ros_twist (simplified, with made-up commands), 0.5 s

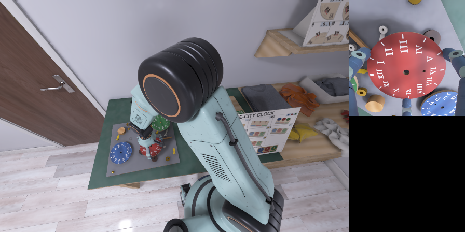R 300 310 63, 0 0 -100, -45 90 0, 126, tips 0 -73 147, 62 36 147, -60 34 147. Base. Head -7 56. Camera 39 200 734, 56 -7 -83, -13 -99 0

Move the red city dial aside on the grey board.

twist: {linear: {x: 0.198, y: 0.100, z: 0.008}, angular: {x: 0.00, y: 0.00, z: 0.26}}
gripper: {position: 0.111}
thumb: {thumb_x: 0.000, thumb_y: 0.000, thumb_z: 0.000}
index: {index_x: 0.000, index_y: 0.000, index_z: 0.000}
middle: {middle_x: 0.000, middle_y: 0.000, middle_z: 0.000}
cmd_vel: {linear: {x: 0.000, y: 0.000}, angular: {z: 0.000}}
head: {pan: 0.00, tilt: 0.00}
